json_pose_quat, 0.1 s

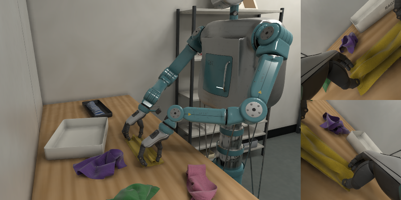R 522 -110 21, 0 0 -100, 100 -4 0, 41, tips 15 19 124, 21 75 125, 4 75 125. L 531 130 21, 0 0 -100, -100 4 0, 40, tips 15 -19 124, 21 -75 125, 4 -75 125. Base. Camera 849 914 532, -36 -89 -29, -92 38 -2
{"right": {"position": [0.522, -0.110, 0.021], "rotation": [0.000, -0.722, -0.692, 0.000], "gripper": 0.041, "thumb": [0.015, 0.019, 0.124], "index": [0.021, 0.075, 0.125], "middle": [0.004, 0.075, 0.125]}, "left": {"position": [0.531, 0.130, 0.021], "rotation": [0.001, 0.694, -0.720, 0.000], "gripper": 0.040, "thumb": [0.015, -0.019, 0.124], "index": [0.021, -0.075, 0.125], "middle": [0.004, -0.075, 0.125]}, "base": [0.000, 0.000, 0.000]}

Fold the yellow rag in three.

{"right": {"position": [0.522, -0.110, 0.038], "gripper": 0.044, "thumb": [0.015, 0.018, 0.124], "index": [0.021, 0.076, 0.125], "middle": [0.004, 0.076, 0.125]}, "left": {"position": [0.531, 0.130, 0.037], "gripper": 0.044, "thumb": [0.015, -0.017, 0.124], "index": [0.021, -0.077, 0.125], "middle": [0.004, -0.076, 0.125]}}
